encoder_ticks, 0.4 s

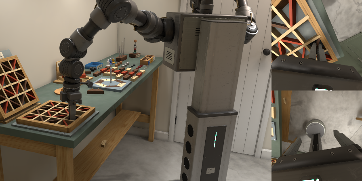R joints 134 21 -99 129 -68 36 -158, 366 -121 303, 0 0 -100, 0 -100 0, 110. L joints 63 142 -121 105 -39 9 153, -122 666 33, 0 1 -100, -98 -21 0, 6. Torso joints 771. Base. Camera -1222 738 505, 91 -28 -30, -28 -96 5
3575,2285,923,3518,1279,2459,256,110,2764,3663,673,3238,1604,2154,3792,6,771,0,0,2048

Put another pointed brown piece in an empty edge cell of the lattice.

3575,2284,923,3518,1279,2459,256,110,2767,3661,670,3232,1605,2162,3789,21,771,0,0,2048
